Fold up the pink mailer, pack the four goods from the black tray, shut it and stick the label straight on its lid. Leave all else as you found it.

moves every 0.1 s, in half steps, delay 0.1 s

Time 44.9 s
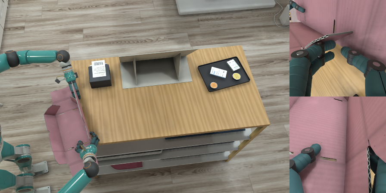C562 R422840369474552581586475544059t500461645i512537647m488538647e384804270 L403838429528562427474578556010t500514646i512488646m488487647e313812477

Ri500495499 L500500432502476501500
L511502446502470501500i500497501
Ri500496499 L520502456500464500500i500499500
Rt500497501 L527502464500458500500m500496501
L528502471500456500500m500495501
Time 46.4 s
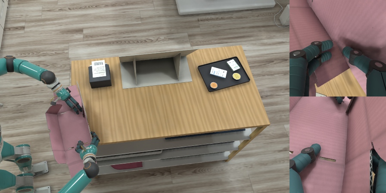C562 R423840369474552582587475543061t500461645i512539647m488538647e384804270 L406838410554563445452577542024t500521646i512481646m488478647e309818475

L473500565496550500500t500530500i500476500m500461494
L474494563490528502500t500532499m500468493
L470486557483504503500t500533498m500482495
Ri500492499 L459488558478492505500t500531497m500508502
L446494566473488506500t500527497m500517505
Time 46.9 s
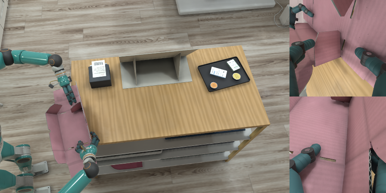C562 R423840369474552582586475543060t500461645i512538647m488538647e384804270 L398834423534557425468581548084t500543645i512452647m488431641e306811480

L433510571467486505500t500523497m500518505
L421528574465486504500
Rt500499500 L412540575464486506500
L410548574464484508500t500523497
Rt500498501 L413552573464484506500
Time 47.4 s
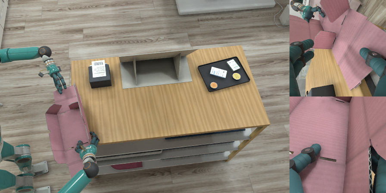C562 R422839369474551582586474544059t500461645i512537647m488538647e384804270 L381834442542535417461590518082t500549645i512450647m488449646e282816481

Ri500494499 L421558568465484504500t500523497
Ri500496500 L444582552472488505500
L477590516478492501500t500492501
Ri500496500 L501596483485494500500t500483503e522544461
L516586459491496500500t500482503e523540462
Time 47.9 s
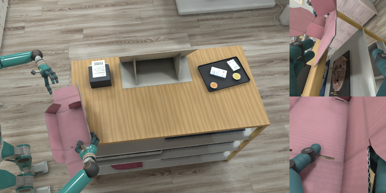C562 R422840369473552581586476544059t500461645i512536647m488538647e384804270 L365851455552513416456589486102t500569643i512450647m488450646e269826472

Ri500497499 L523554443495498502500e517532468
L525520439e502520477
L517480462t500498500e489502495
Ri500497500 L507452485e479488508
L500430496500496500500e468478517
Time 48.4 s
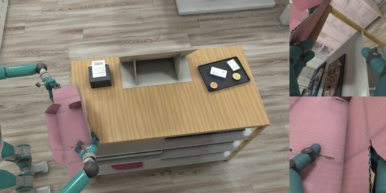C562 R422840369473552581586475544059t500461646i512537646m488538647e384804270 L369861442554508416456588481085t500552646i512450647m488450646e272833465

Ri500497500 L495422491500494500500
L496420480502494501500i500499500
Ri500497499 L497422468504492502500
L503428453503490503500
Ri500498499 L506436442503490508500
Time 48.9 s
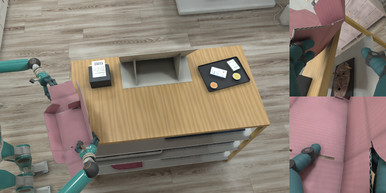C562 R422840369473552581586475544060t500460646i512537647m488538647e384804270 L369841438558511419456588480084t500551646i512452647m488450646e262827469

L511452432506492516500i500497500e493456536
L513472427506490520500
L510502423489472515500
Ri500496500 L506522422473456506500
Rt500500501 L509514432478466499500e487520479
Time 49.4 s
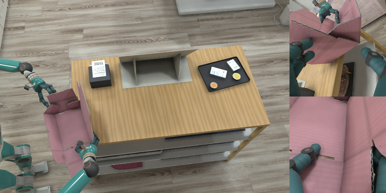C562 R422840369473552581586475545061t500460646i512539646m488538647e384804270 L371831419567519428448581474085t500551646i512448647m488450646e258818475

L516496446i500501500
Rt500499500 L521490463499498502500i500502500
L521488479500500504500i500502500e544476533
Ri500495500 L524482495499500506500i500502500e531498509
L531478505500502511500i500502500e530508502
